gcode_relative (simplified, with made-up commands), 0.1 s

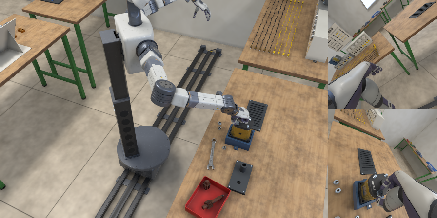R 432 -599 183, -1 0 -100, 100 9 -1, 11, tips 15 28 124, 15 66 125, 7 42 72, -10 41 64, -22 40 59. L 645 425 217, 0 0 -100, -76 65 0, 96, tips 15 10 123, 21 -103 125, 4 -104 126, -13 -104 122, -29 -103 103. Base. Camera -216 -1457 1372, 19 66 -73, 95 -30 -3

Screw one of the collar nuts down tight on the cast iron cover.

T1 G91 G1 X0.8 Y0.1 Z0.3 A-0.1 B0.1 C7.9 S11.2
